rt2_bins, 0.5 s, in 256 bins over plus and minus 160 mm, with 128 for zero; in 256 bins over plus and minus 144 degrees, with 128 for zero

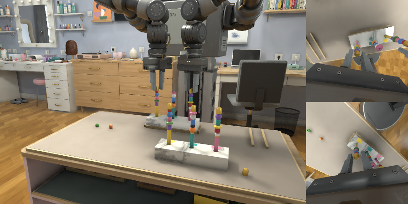R 427 2 179, -1 -1 -100, -87 49 1, 26. L 406 140 181, 0 0 -100, -27 -96 0, 26. Base. Camera 1245 423 355, -85 -46 -25, -48 88 0

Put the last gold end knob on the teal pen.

0 128 116 148 128 128 128 194 130 143 162 128 128 131 195 128 128 128
